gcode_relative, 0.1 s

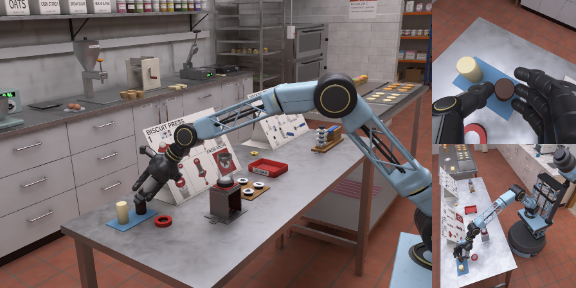R 971 235 77, 61 23 -76, 35 -94 0, 33, tips 0 -28 176, 30 25 178, 0 28 178, -30 25 177. Base. Camera 124 1245 661, 46 -84 -30, -88 -47 -3

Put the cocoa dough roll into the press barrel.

G91 G1 X-0.2 Y-0.3 Z11.9 A0.0 B0.0 C0.0 S17.7
